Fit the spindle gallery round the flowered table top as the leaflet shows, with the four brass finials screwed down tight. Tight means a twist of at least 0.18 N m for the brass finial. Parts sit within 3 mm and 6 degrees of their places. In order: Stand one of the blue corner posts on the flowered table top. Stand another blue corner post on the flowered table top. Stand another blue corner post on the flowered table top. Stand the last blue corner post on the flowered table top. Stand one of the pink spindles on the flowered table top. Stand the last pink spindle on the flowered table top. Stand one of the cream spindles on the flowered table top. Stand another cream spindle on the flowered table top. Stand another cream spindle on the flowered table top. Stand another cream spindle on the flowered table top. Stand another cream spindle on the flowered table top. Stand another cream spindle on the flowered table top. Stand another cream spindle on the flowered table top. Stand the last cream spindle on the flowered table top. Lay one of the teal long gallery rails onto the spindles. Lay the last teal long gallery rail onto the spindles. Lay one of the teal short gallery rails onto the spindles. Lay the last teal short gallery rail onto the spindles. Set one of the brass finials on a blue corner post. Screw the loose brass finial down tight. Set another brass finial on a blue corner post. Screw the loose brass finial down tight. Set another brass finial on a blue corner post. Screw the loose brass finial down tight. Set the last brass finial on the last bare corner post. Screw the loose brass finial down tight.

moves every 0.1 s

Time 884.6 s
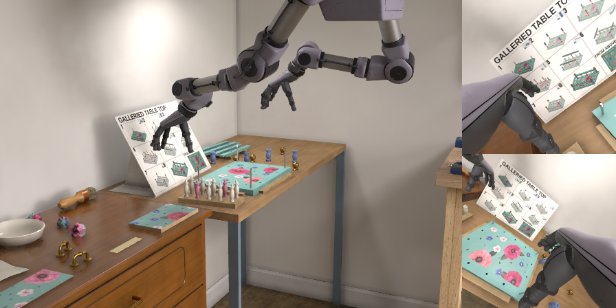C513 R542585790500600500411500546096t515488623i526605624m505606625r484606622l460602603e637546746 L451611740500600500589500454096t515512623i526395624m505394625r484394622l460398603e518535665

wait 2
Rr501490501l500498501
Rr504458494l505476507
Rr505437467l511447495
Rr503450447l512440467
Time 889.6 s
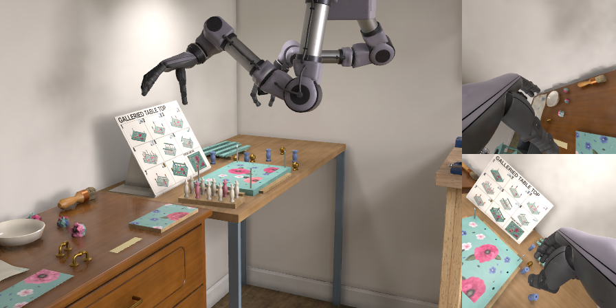C513 R530586823500600500404500529032t515523624i523570626m505570625r489540566l473538560e634536803 L452559676479593471596526513096t515512623i526395624m505394625r484394622l460398603e547556652

hold
hold
hold
hold
R500501500 L500501500
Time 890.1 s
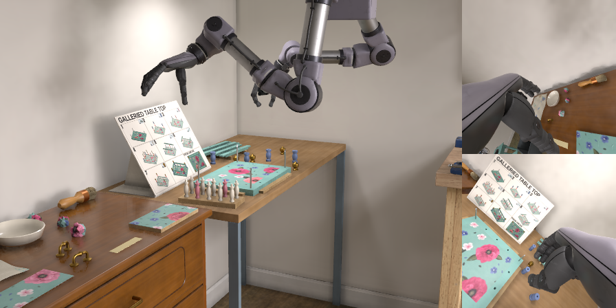C513 R531587822500600500404500529032t515523624i523570626m505570625r489540566l473538560e635536802 L452559675479593471596526513096t515512623i526395624m505394625r484394622l460398603e547556651

R500507500e500507500 L500507500e500507500
R500516500e500516500 L500516500e500516500
R500524500e500523499 L500524500e501522500
R500526500e499525497 L500526500e502523500
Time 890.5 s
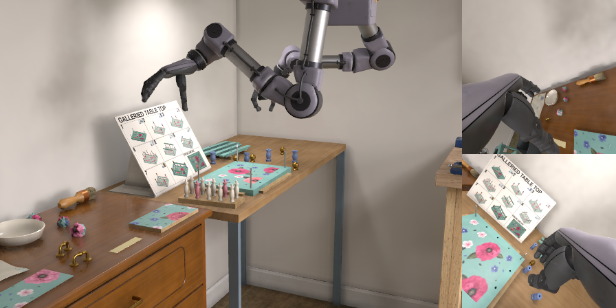C513 R531591822500600500404500529032t515523624i523570626m505570625r489540566l473538560e634541802 L452564676479593471596526513096t515512623i526395624m505394625r484394622l460398603e548561651

R500525500e499524497 L500525500e502522500
R500520500e500521501 L500520500e500521500
R500512500e501515505 L500512500e497518500
hold
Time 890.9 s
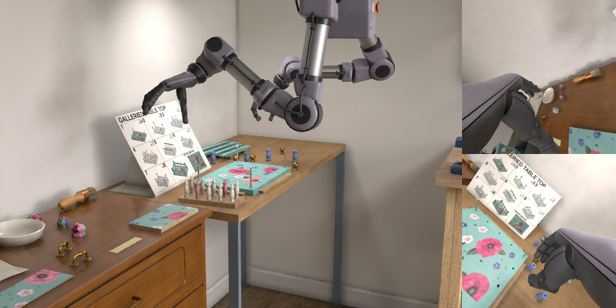C513 R531601822500600500404500529032t515523624i523570626m505570625r489540566l473538560e634550802 L452573676479593471596526513096t515512623i526395624m505394625r484394622l460398603e548570651

hold
hold
hold
hold
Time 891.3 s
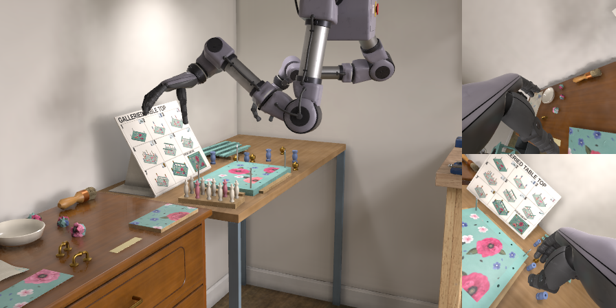C513 R531601822500600500404500529032t515523624i523570626m505570625r489540566l473538560e635550802 L452573676479593471596526513096t515512623i526395624m505394625r484394622l460398603e547570651

R506505505500503500500
R513512511500508500500
R522520518500513500500
R527525522500516500500
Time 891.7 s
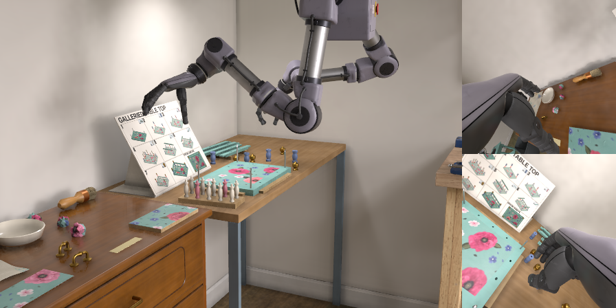C513 R537606827500600500409500541032t515523624i523570626m505570625r489540566l473538560e638547803 L452573676479593471596526513096t515512623i526395624m505394625r484394622l460398603e547570651

R531528525500518500500
R532529526500518500500
R532530526501518500500
R532531526501517500500
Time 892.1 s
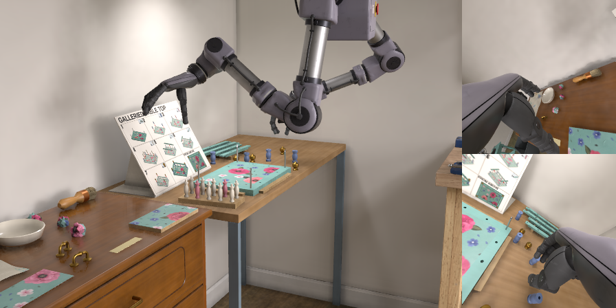C513 R550618837500600500422500563032t515523624i523570626m505570625r489540566l473538560e643542804 L452573676479593471596526513096t515512623i526395624m505394625r484394622l460398603e547570651

R533532526500516500500
R532532526500516500500
R524527521501516500500
R516522514501515500500
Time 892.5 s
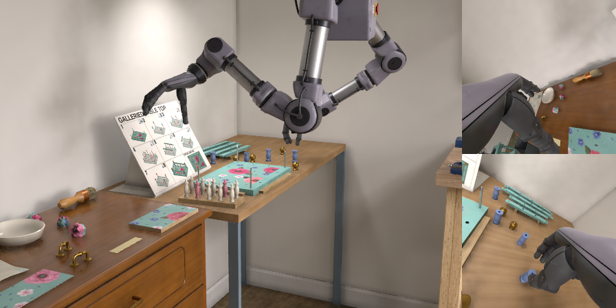C513 R561631847500600500438500579032t515523624i523570626m505570625r489540566l473538560e644543802 L452573676479593471596526513096t515512623i526395624m505394625r484394622l460398603e547570651

R508513506501511500500
R504507503500507500500
R501503501500504500500
hold
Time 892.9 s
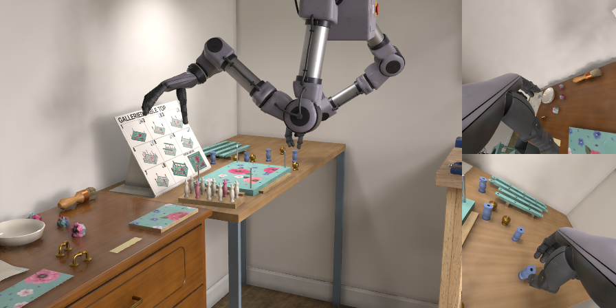C513 R563633848500600500446500584032t515523624i523570626m505570625r489540566l473538560e642546799 L452573676479593471596526513096t515512623i526395624m505394625r484394622l460398603e547570651

hold
hold
R499504500
R499509499
R499513499
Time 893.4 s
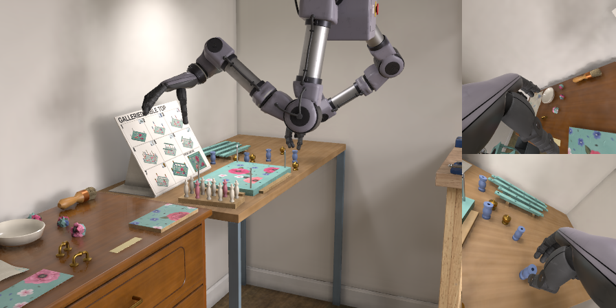C513 R563635848500600500446500584032t515523624i523570626m505570625r489540566l473538560e641547798 L452573676479593471596526513096t515512623i526395624m505394625r484394622l460398603e547570651

R499513500
R500511500
R500508500
hold
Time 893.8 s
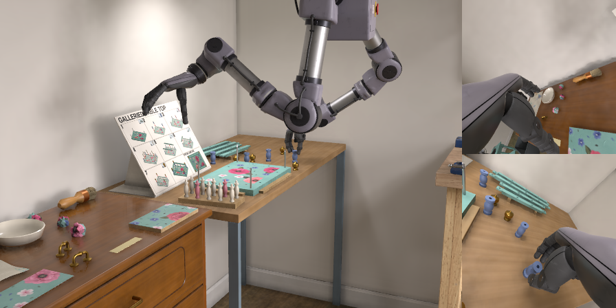C513 R563640848500600500446500584032t515523624i523570626m505570625r489540566l473538560e639550796 L452573676479593471596526513096t515512623i526395624m505394625r484394622l460398603e547570651

hold
hold
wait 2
R500500500500499500500t500504500i500496500m500496500
Rt500505500i499494500m500495500
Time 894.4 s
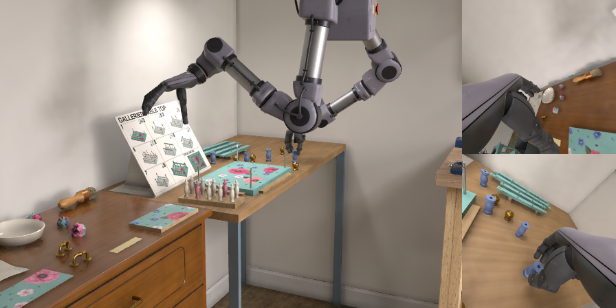C513 R562640848500600500445500584029t515525624i522568626m505568625r489540566l473538560e639550796 L452573676479593471596526513096t515512623i526395624m505394625r484394622l460398603e547570651

Rt500505500m500495500
Rt500505500i499494500m500495500
Rt500504500i499494500m500495500
Rt500504500i499494500m500495500
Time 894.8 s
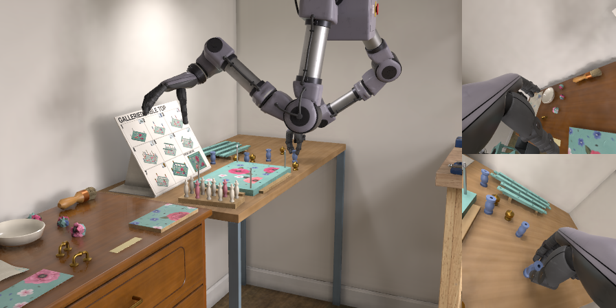C513 R563640848500600500445500584017t515530625i522561626m505562626r489540566l473538560e639550796 L452573676479593471596526513096t515512623i526395624m505394625r484394622l460398603e547570651

Rt500499500i500498500m500494500
Rt500504499i500497499m500498499
R501501500t501511497i500495498m500497498r500500498l500500498
Rt501515496i500494498m500497498r500500497
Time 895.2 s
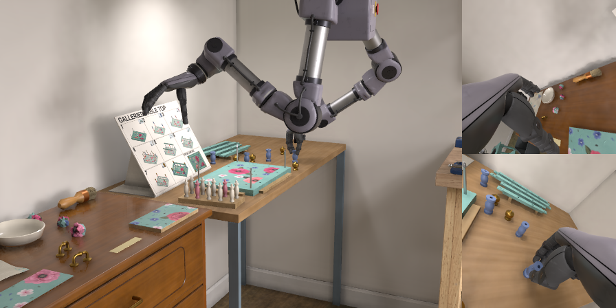C513 R563640848500600500445500584016t515530625i522560626m505561625r489540566l473538559e639550796 L452573676479593471596526513096t515512623i526395624m505394625r484394622l460398603e547570651

Rt501512497i500496498r500500497l500500497
Ri500494498m500495498r500500497
Rr500500497l500500498
Rt501511497r500500497l500500498
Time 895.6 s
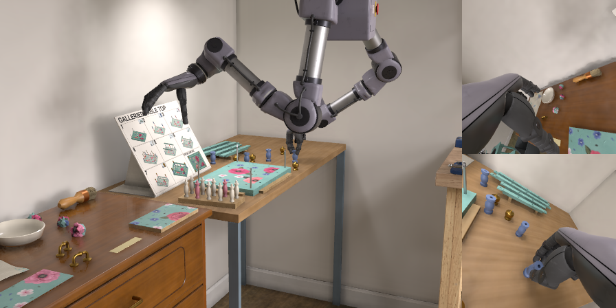C513 R563640848500600500445500584014t515531624i522560625m505561625r489540561l473538556e639550796 L452573676479593471596526513096t515512623i526395624m505394625r484394622l460398603e547570651

R500498500t501512497r500500497l500500498
R500490500r500501497l500500498
R499481498500499500500t501512496i499493498r500501497l500501498
R495473488500497500500m500494497l500501498
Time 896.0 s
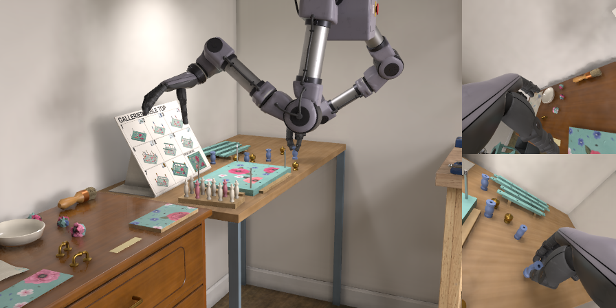C513 R563636848500600500445500583014t515532624i522560625m505561625r488541558l473538553e641548797 L452573676479593471596526513096t515512623i526395624m505394625r484394622l460398603e547570651

R492469475500495500500t501513496r500501498l500501498
R489470464500495500500
R487472460500496500500t501514496i499492498r500502499l500501499
R486474458500497500500
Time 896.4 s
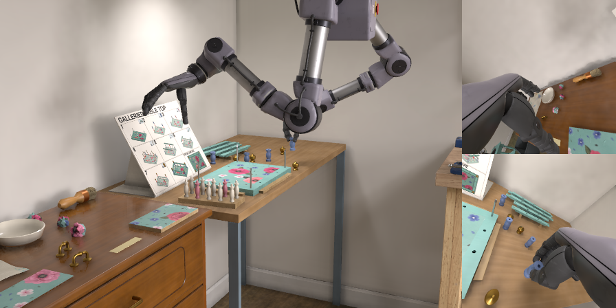C513 R558623833500600500439499580014t515532624i522560626m505561625r488543556l472539551e646545793 L452573676479593471596526513096t515512623i526395624m505394625r484394622l460398603e547570651

R485474457500497500500l500501499
R486476455499497500500
R486478456499496500500
R486484459499496500500
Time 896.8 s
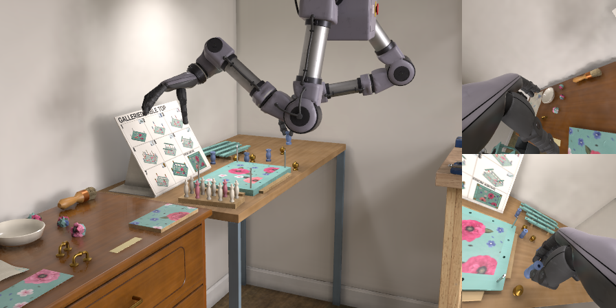C513 R552613815500600500436500577014t515532624i522560626m505561625r488543556l472540551e645552773 L452573676479593471596526513096t515512623i526395624m505394625r484394622l460398603e547570651

R487491464500496500500
R491501475500496500500
R496508486500497500500
hold
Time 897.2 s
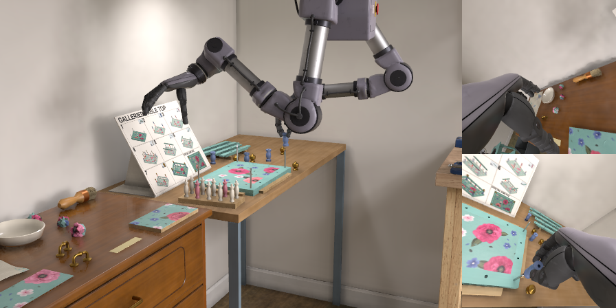C513 R549614806500600501432500574014t515532624i522560626m505561625r488543556l472540551e639555754 L452573676479593471596526513096t515512623i526395624m505394625r484394622l460398603e547570651

R500503499499499500500
hold
hold
hold
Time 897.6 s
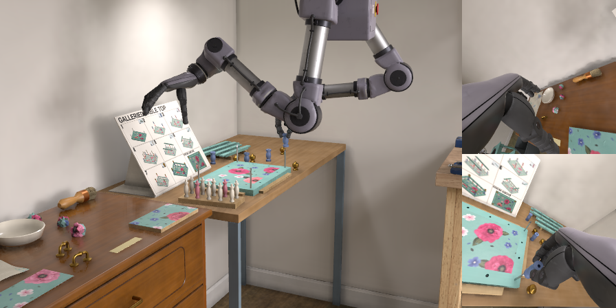C513 R549614806500600500432500573014t515532624i522560626m505561625r488543556l472540551e639555755 L452573676479593471596526513096t515512623i526395624m505394625r484394622l460398603e547570651

R500502499500500501500
R500504499500500503500
R501505499500500503500
R501505499500500503500
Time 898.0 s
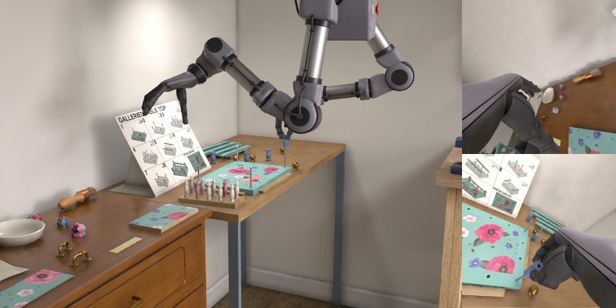C513 R549615806497600500432498573014t515532624i522560626m505561625r488543556l472540551e640554754 L452573676479593471596526513096t515512623i526395624m505394625r484394622l460398603e547570651

R501505500
R500505500
R500505500
R499505500
